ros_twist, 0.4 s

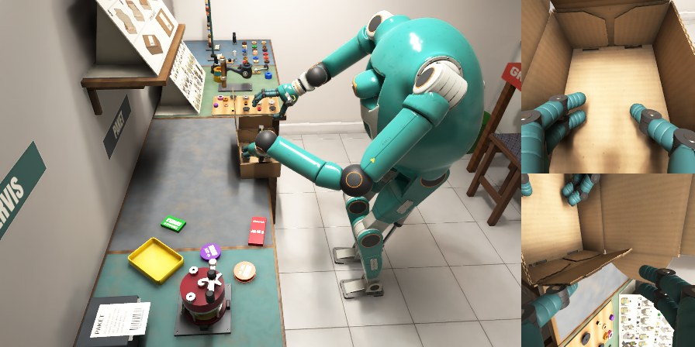R 496 -111 145, 82 0 -58, 58 3 82, 70, tips 0 -44 146, 12 43 147, -12 43 147. L 520 9 23, 11 -68 -73, -99 -3 -12, 50, tips 0 34 146, 12 -33 146, -12 -33 147. Base. Camera 550 1109 838, -3 -77 -63, -100 4 0

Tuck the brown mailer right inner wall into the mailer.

right_twist: {linear: {x: 0.000, y: -0.141, z: -0.047}, angular: {x: 0.00, y: 0.00, z: 0.00}}
right_gripper: {position: 0.068}
right_thumb: {thumb_x: 0.000, thumb_y: 0.000, thumb_z: 0.000}
right_index: {index_x: 0.000, index_y: 0.000, index_z: 0.000}
right_middle: {middle_x: 0.000, middle_y: 0.000, middle_z: 0.000}
left_twist: {linear: {x: 0.000, y: 0.000, z: 0.000}, angular: {x: 0.00, y: 0.00, z: 0.00}}
left_gripper: {position: 0.054}
left_thumb: {thumb_x: 0.000, thumb_y: 0.000, thumb_z: 0.000}
left_index: {index_x: 0.000, index_y: 0.000, index_z: 0.000}
left_middle: {middle_x: 0.000, middle_y: 0.000, middle_z: 0.000}
cmd_vel: {linear: {x: 0.000, y: 0.000}, angular: {z: 0.000}}
